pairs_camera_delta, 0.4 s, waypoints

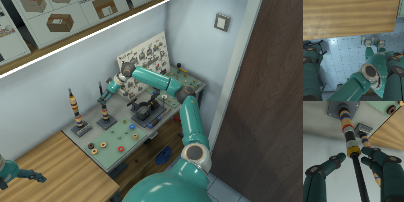R -257 -12 1255, -63 58 51, -16 55 -82, 32, tips 0 -25 146, 12 24 147, -12 23 146. L -383 264 672, -1 71 70, 77 -44 46, 126, tips 0 75 145, 12 -74 147, -12 -74 147. Base. Camera 1058, 1 -72 -70

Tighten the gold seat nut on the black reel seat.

R: position x=-1 y=+2 z=-1 rotation rx=-0.1 ry=-19.0 rz=-18.1 grip=-9 thumb thumb_x=+0 thumb_y=+5 thumb_z=+0 index index_x=+0 index_y=-5 index_z=+0 middle middle_x=+0 middle_y=-4 middle_z=+1 | L: position x=+0 y=+0 z=+0 | base forward=+0 left=+0 turn_left=+0.0
